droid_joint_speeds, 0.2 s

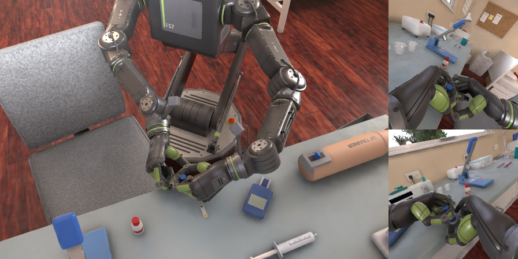R joints 82 -14 -88 43 -149 27 -64, 658 269 17, 22 81 -54, 97 -15 16, 21, tips 17 22 106, 16 73 108, 6 44 74, -10 41 66, -22 40 59. L joints 73 44 -58 50 129 -58 3, 660 253 41, -5 -89 -46, -100 8 -4, 0, tips 18 -40 106, 20 -50 107, 7 -45 62, -10 -43 55, -22 -42 51. Torso joints 175. Camera 1031 474 720, -59 -27 -76, -41 91 -1

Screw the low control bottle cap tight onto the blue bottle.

[0.00, 0.00, 0.00, 0.00, 0.00, 0.00, 0.00, 0.78, 0.000, 0.000, 0.000, 0.000, 0.000, 0.000, 0.000, 0.000, 0.000, 0.000, 0.000, 0.000, 0.000, 0.000, 0.000, 0.00, -0.02, 0.00, 0.01, -0.01, 0.02, 0.02, 1.00, 0.000, 0.000, 0.000, -0.002, 0.006, 0.001, 0.000, 0.000, 0.000, 0.000, 0.000, 0.000, 0.000, 0.000, 0.000, 0.000]
